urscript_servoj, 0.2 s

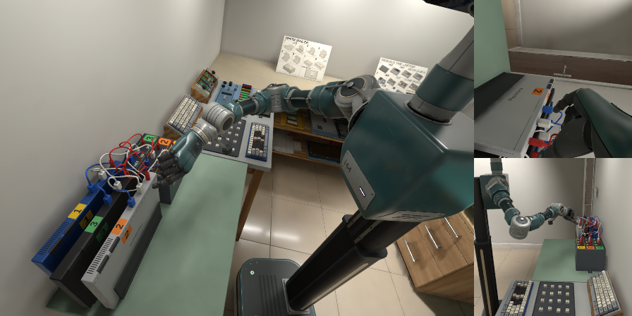R joints 37 55 -48 117 60 -32 -59, 559 -80 251, 80 11 -58, -6 99 10, 57, tips 15 -4 125, 15 92 126, 7 43 74, -10 40 66, -21 39 59. Torso joints 793. Base. Camera 440 329 716, -14 -72 -68, -99 4 16
servoj([0.6387, 0.9513, -0.8373, 2.0464, 1.0464, -0.5546, -1.0269])
rq_move(104)
set_thumb([0.015, -0.004, 0.125])
set_index([0.015, 0.092, 0.126])
set_middle([0.007, 0.043, 0.074])
set_ring([-0.010, 0.040, 0.066])
set_little([-0.021, 0.039, 0.059])
set_torso([0.793])
set_base([0.000, 0.000, 0.0000])

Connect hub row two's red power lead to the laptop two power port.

servoj([0.6739, 0.8889, -0.8127, 2.1020, 0.8807, -0.7669, -0.8358])
rq_move(135)
set_thumb([0.015, 0.003, 0.125])
set_index([0.015, 0.081, 0.125])
set_middle([0.007, 0.043, 0.075])
set_base([0.000, 0.000, -0.0002])
